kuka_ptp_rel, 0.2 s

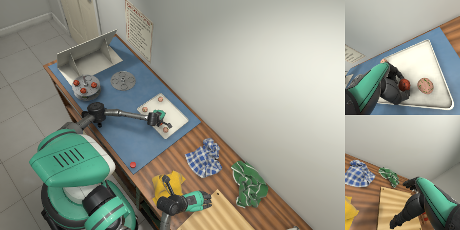R joints 106 98 -49 134 -101 98 -127, 378 -387 304, 21 -11 -97, 88 -41 24, 96, tips 15 -12 123, 21 106 124, 4 106 125, -13 107 122, -28 104 102. L joints 77 26 -65 90 32 -96 76, 619 101 39, 1 -1 -100, -90 -43 -1, 19, tips 15 -23 124, 15 -69 125, 6 -44 72, -10 -40 65, -21 -39 58. Torso joints 205. Base. Camera 67 -382 1354, 42 31 -85, 74 -66 13

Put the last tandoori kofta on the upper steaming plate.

L: GRIP(3.9)
L: SET_index({index_x -0.5, index_y 1.1, index_z 0.4})
L: SET_middle({middle_x 0.0, middle_y -0.1, middle_z -1.6})
L: SET_ring({ring_x 0.0, ring_y 0.0, ring_z -1.5})
